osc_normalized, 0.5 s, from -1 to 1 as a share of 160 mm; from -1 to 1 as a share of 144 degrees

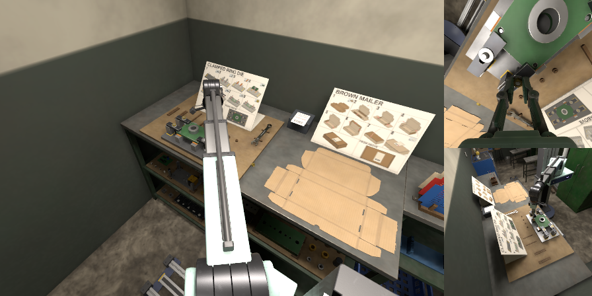R 505 -555 125, 0 0 -100, 71 -70 0, 16. Base. Camera 1 102 792, 41 -59 -70, -83 -56 0

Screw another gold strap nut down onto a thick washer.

[0.001, 0.000, -0.002, 0.003, -0.002, -0.234, 0.78, 0.000, 0.000, 0.000]
